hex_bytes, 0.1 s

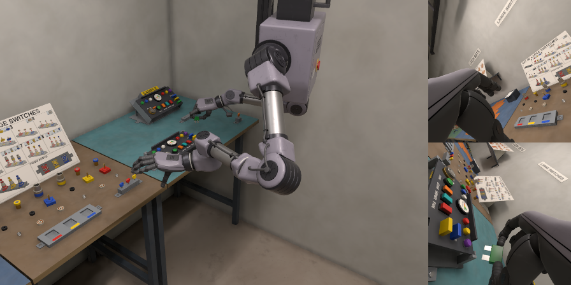R -86 855 1761, -53 80 29, -83 -41 -39, 14, tips 15 26 108, 22 64 110, 5 45 63, -12 43 56, -28 40 51. L -213 754 1100, -64 77 1, 77 64 -1, 96, tips 15 12 123, 26 -105 124, 5 -106 125, -16 -106 122, -40 -102 103. Base. Camera 981, 1 49 87, 100 -1 0

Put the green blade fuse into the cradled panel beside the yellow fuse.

89183D7DB7A1780762FFF800800800800800800800800800800800800800800800800800800800800800000800800800800800800800800800800800800800800800800800800
